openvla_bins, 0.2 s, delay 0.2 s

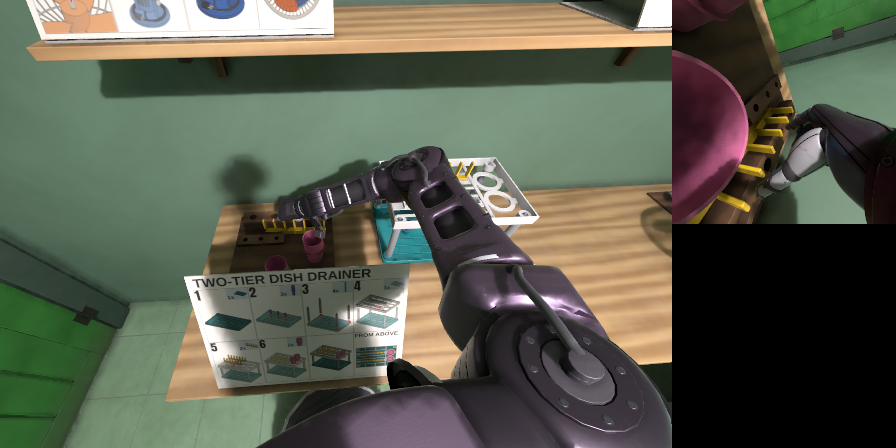R -135 -19 769, -2 11 99, -100 3 -2, 56, tips 13 -8 104, 13 86 105, 5 37 63, -8 34 56, -18 32 50. Base. Camera 677, 0 -62 -78

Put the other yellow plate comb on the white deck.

128 130 130 128 128 128 148 128 128 128 128 127 128 128 128 128 128 128 128 128 128 128 128 128 128
